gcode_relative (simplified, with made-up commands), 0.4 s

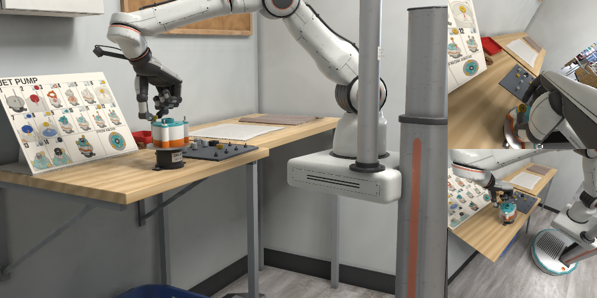R 485 410 982, 1 -2 -100, 28 -96 2, 15, tips 22 40 155, 25 90 156, 9 62 105, -14 57 94, -30 56 84. Base. Camera -776 1358 1174, 71 -68 -18, -70 -72 -2

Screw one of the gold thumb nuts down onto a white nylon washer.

G91 G1 X-4.7 Y18.7 Z-0.9 A0.0 B0.0 C0.0 S11.3
M100 (thumb) 1.3 -0.4 0.6
M100 (base) 0.1 0.0 0.0
